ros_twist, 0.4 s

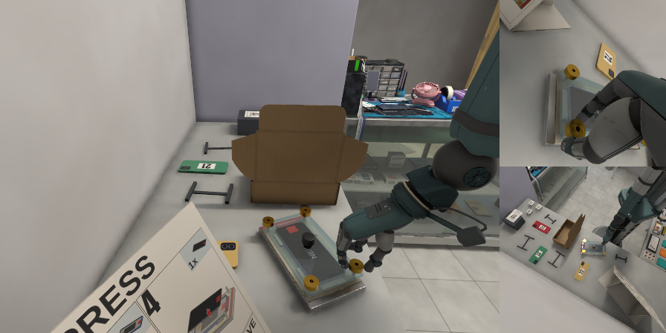R 387 241 54, 0 0 -100, 83 56 0, 14, tips 16 26 125, 15 66 126, 6 45 71. Base. Camera 291 636 452, 59 -64 -49, -73 -68 1

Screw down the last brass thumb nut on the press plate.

twist: {linear: {x: 0.000, y: 0.000, z: 0.000}, angular: {x: 0.00, y: 0.00, z: 0.00}}
gripper: {position: 0.007}
thumb: {thumb_x: -0.043, thumb_y: 0.020, thumb_z: -0.001}
index: {index_x: 0.040, index_y: -0.019, index_z: -0.001}
middle: {middle_x: 0.000, middle_y: 0.000, middle_z: 0.000}
cmd_vel: {linear: {x: 0.000, y: 0.000}, angular: {z: 0.000}}
